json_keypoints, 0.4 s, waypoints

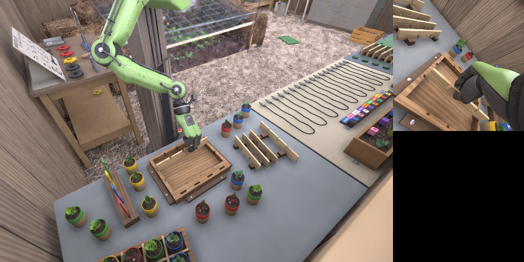R 336 -475 891, -10 -21 -97, 85 -53 3, 1, tips 15 38 124, 24 55 125, 6 55 125, -10 43 56. Base. Camera 563 -949 1485, -28 66 -69, 93 37 -2
{"arm": {"points": [347.5, -449.5, 1007.9, 326.6, -469.2, 890.9, 344.7, -480.6, 891.5], "thumb": [15.3, 38.4, 124.0], "index": [23.6, 54.6, 124.9], "middle": [6.2, 55.1, 125.0], "ring": [-10.0, 43.5, 55.8]}, "base": [0.0, 0.0, 0.000]}

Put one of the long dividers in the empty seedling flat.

{"arm": {"points": [344.9, -448.1, 1004.4, 324.5, -468.3, 887.4, 341.5, -478.9, 888.0], "thumb": [16.4, 50.7, 119.8], "index": [22.3, 48.3, 122.5], "middle": [5.5, 49.3, 121.9], "ring": [-9.9, 42.6, 55.8]}, "base": [0.0, 0.0, -0.001]}
